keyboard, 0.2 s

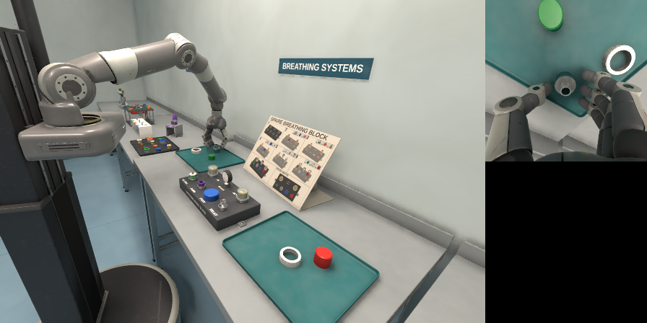R -141 435 1273, -3 100 1, -94 -4 33, 54, tips 0 -40 176, 30 37 178, 0 37 178, -30 37 178. Base. Camera 487, 2 39 92, 100 -4 0

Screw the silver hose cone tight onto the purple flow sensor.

> a1 f10
